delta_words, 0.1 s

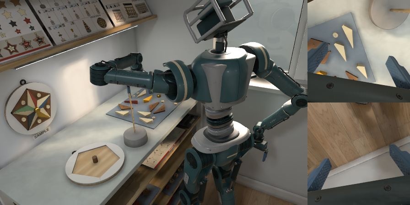R 564 1068 1160, -2 100 0, -69 -1 72, 110. L -127 601 1215, 0 100 0, -91 0 -42, 110. Base. Camera 1700, -4 48 88, 100 8 0

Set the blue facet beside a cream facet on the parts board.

R right 1 down 1 away 1 tipaway 0 L right 2 away 3 tipaway 0 B516479467
